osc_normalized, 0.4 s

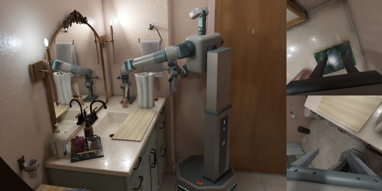R 170 253 185, -35 41 -84, 75 -42 -52, 128. L 694 333 34, 0 0 -100, 32 -95 0, 61. Base. Camera -1256 1882 958, 70 -63 -34, -69 -72 -6

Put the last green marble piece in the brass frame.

[0.000, 0.000, 0.000, 0.000, 0.000, 0.000, -1.00, -0.005, 0.028, 0.155, 0.004, -0.015, 0.000, 0.05, 0.000, 0.000, 0.000]
